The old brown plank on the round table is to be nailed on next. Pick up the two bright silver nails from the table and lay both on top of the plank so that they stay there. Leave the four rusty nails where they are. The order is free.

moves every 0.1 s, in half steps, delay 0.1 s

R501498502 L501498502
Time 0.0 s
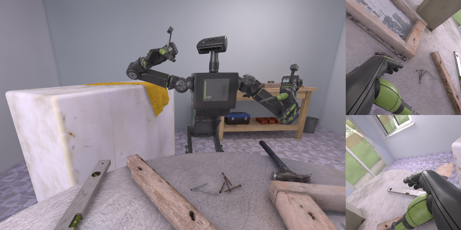C515 R483490428527540413404502472096t515488623i521606624m504606625r487607622l472604602e436499513 L602542413410540487469458585096t515512623i521394624m504394625r487393622l472396602e672570480

R501494502 L501494502
R501482502e500484500 L502482499e500484500
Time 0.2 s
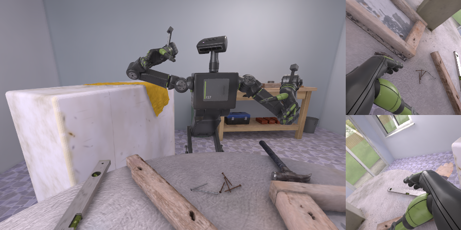C515 R483489428527541413404502472096t515488623i521606624m504606625r487607622l472604602e436499513 L602542413410540487469458585096t515512623i521394624m504394625r487393622l472396602e672570480

R502466499e500466500 L502468499e500468503
R502454499e500454500 L500454500e500456500
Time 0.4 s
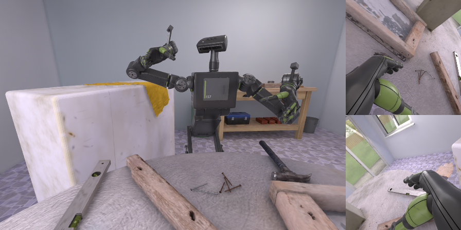C515 R483487428527540413404502472096t515488623i521606624m504606625r487607622l472604602e436498513 L602539413410540487469458585096t515512623i521394624m504394625r487393622l472396602e672568480

R501446502e503450500 L501446502e501452494
R501446502e503452500 L501448502e501452494
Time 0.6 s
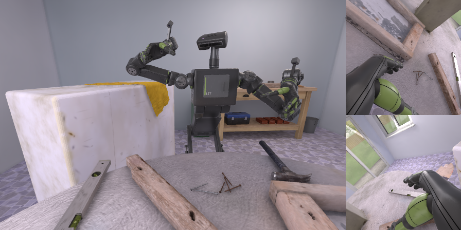C515 R483482427527541413404502472096t515488623i521606624m504606625r487607622l472604602e436493513 L602534413410540487469458585096t515512623i521394624m504394625r487393622l472396602e672563480

R501454502e500458500 L501456502e500458500
R501458502e500460500 L500458500e500460500
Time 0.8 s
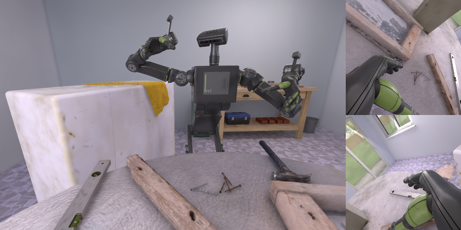C515 R483476428527541413404502472096t515488623i521606624m504606625r487607622l472604602e436487513 L602529413410541487469458585096t515512623i521394624m504394625r487393622l472396602e672558479

R500458500e500460500 L500458500e500460500
R500458500e500458500 L501458502e500460500
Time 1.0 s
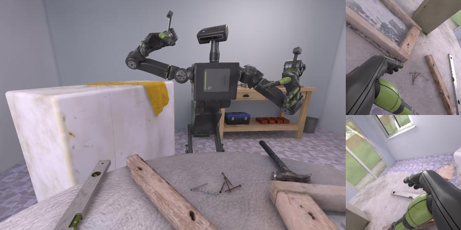C515 R483471428527541413404502472096t515488623i521606624m504606625r487607622l472604602e436483513 L602524413410541487469458585096t515512623i521394624m504394625r487393622l472396602e672554479

R501460502e500460500 L501460502e500460503
R502464503e499464498 L501464502e500462507
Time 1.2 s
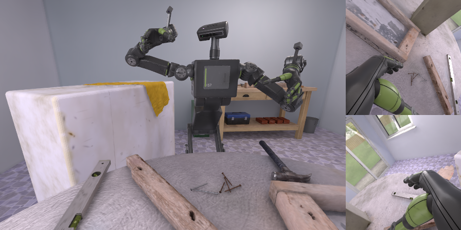C515 R483467427527541413404502472096t515488623i521606624m504606625r487607622l472604602e436478513 L602520413410541487469458585096t515512623i521394624m504394625r487393622l472396602e672549479

R501476502e498474497 L501476502e500472510
hold
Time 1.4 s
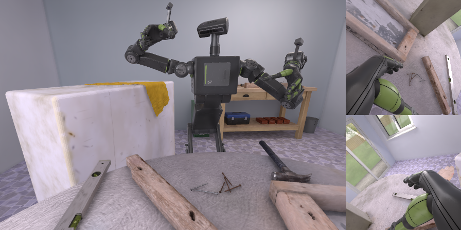C515 R483463428527540413404502472096t515488623i521606624m504606625r487607622l472604602e436474513 L602516413410540487469458585096t515512623i521394624m504394625r487393622l472396602e672545479

hold
hold
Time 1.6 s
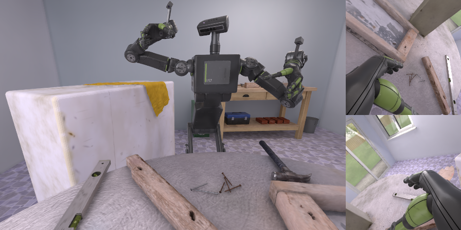C515 R483463427527541413404502472096t515488623i521606624m504606625r487607622l472604602e435473513 L602516413410541487469458585096t515512623i521394624m504394625r487393622l472396602e672543480

L501496502
hold
hold
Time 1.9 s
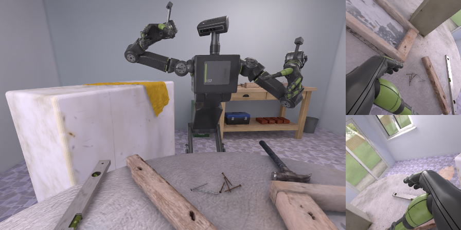C515 R483463427527541413404502472096t515488623i521606624m504606625r487607622l472604602e435473513 L602516413410541487469458585096t515512623i521394624m504394625r487393622l472396602e672543480

Ri498500500m500487500r500495501
Ri496500500m500461491r500472499l501485506
Ri495500500m501444468r501440477l505454502
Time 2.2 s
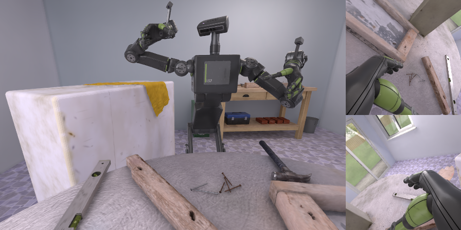C515 R483463427527541413404502472096t515488623i521606624m504603625r487606622l472604602e435473513 L602516413410541487469458585096t515512623i521394624m504394625r487393622l472396602e672543480

Rm502455454r502442452l507437477
Ri498500500m502478461r505468448l506454454
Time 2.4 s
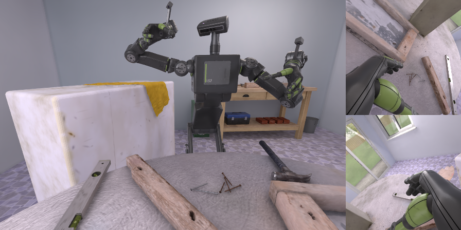C515 R483463427527541413404502472083t515488623i517606624m504565614r485572618l473584609e435473513 L602516413410541487469458585096t515512623i521394624m504394625r487393622l472396602e672543480

Rm501495480r502494469l504483458
Rr500500490l501500481
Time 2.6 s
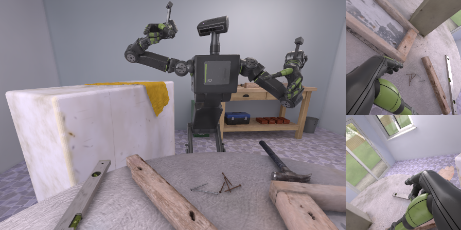C515 R483463427527541413404502472072t515488623i516604624m506544581r490540578l478539582e435473513 L602516413410540487469458585096t515512623i521394624m504394625r487393622l472396602e672543480

Rm500500498r500500498l500502495
R502500499500498500500t500509501i500491501r500500498l501501497
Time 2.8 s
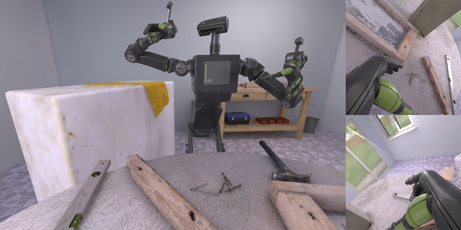C515 R483463427527541413404502472072t515488623i515605624m506544575r490540568l478538562e435473513 L602516413410540487469458585096t515512623i521394624m504394625r487393622l472396602e672543480

R500506493498494501500t500512501i500489501
R496516481498488501500t500513501i500487500r500500499
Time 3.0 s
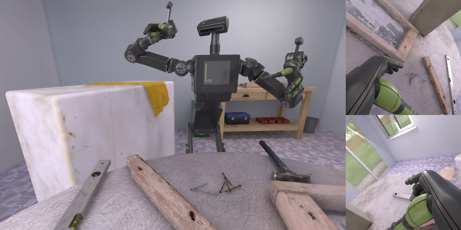C515 R483463427527541413404502471068t515490624i515603625m506544574r490540567l478539561e435473513 L602516413410540487469458585096t515512623i521394624m504394625r487393622l472396602e672543480

R494528467497480502500t500510497i500487490
R492540454494472502500t500511490i500486484
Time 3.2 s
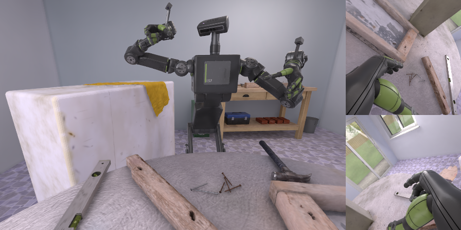C515 R483465425531540414406502467054t515499624i515593625m506544574r490540566l479539560e434476512 L602516413410540487469458585096t515512623i521394624m504394625r487393622l472396602e672543480

R492550447492466503500t501513483i501489485
R493558441491464504500i501490492
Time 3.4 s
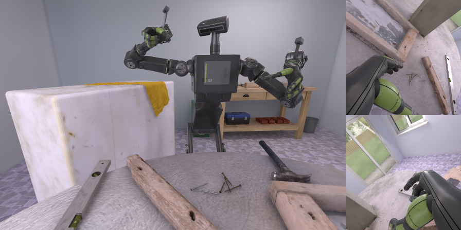C515 R483470420539539417409500457041t515507621i516582616m506544574r490540566l479539560e433485512 L602516413410540487469458585096t515512623i521394624m504394625r487393622l472396602e672543480

R496564439487466506500t500511491i501490497
R499568440486466508500t500510497i501489499
